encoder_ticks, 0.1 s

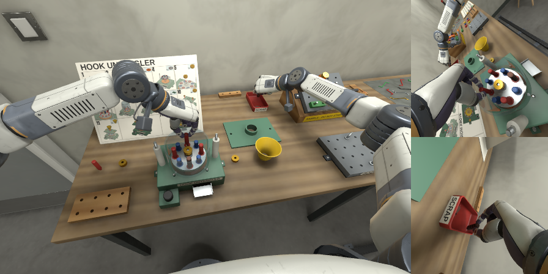R joints 76 50 -83 57 117 -32 -98, 766 -404 59, 66 -25 -71, 35 94 0, 1, tips 17 36 124, 17 59 125, 7 45 63, -10 43 56, -22 42 51. L joints 84 31 -79 107 91 -62 -15, 481 -19 141, 11 1 -99, -4 100 1, 2, tips 15 -34 124, 16 -57 125, 7 -45 63, -10 -42 56, -22 -42 51. Torso joints 664. Base. Head -10 49. Camera 127 -14 523, 65 -12 -75, -18 -98 0
2907,2622,1099,2699,3377,1689,927,1,17,36,124,17,59,125,7,45,63,-10,43,56,-22,42,51,3009,2401,1146,3263,3079,1342,1873,2,15,-34,124,16,-57,125,7,-45,63,-10,-42,56,-22,-42,51,664,0,0,2048,1929,2601

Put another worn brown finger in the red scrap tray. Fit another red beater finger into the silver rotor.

2898,2619,1105,2695,3380,1692,918,0,19,51,119,19,45,119,7,45,63,-10,43,56,-21,41,52,3009,2402,1146,3264,3078,1342,1874,0,17,-50,119,19,-41,119,7,-45,63,-11,-42,56,-21,-41,52,664,0,0,2048,1928,2601
